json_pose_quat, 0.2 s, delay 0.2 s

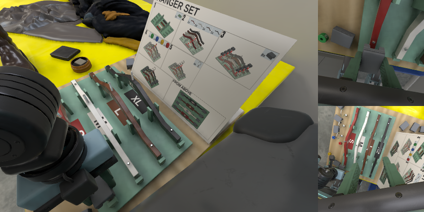R 555 -139 458, 13 18 -97, 59 -81 -7, 46. L 316 30 99, -20 0 -98, 9 -100 -1, 36. Base. Head -34 52. Camera 217 -42 411, 51 -34 -79, -56 -83 0
{"right": {"position": [0.555, -0.139, 0.458], "rotation": [0.065, -0.946, -0.305, -0.091], "gripper": 0.046}, "left": {"position": [0.316, 0.030, 0.099], "rotation": [0.003, -0.994, -0.047, 0.099], "gripper": 0.036}, "base": [0.000, 0.000, 0.000], "head": [-0.591, 0.909]}

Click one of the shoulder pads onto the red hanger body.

{"left": {"position": [0.318, 0.031, 0.096], "rotation": [0.002, -0.994, -0.048, 0.099], "gripper": 0.000}}
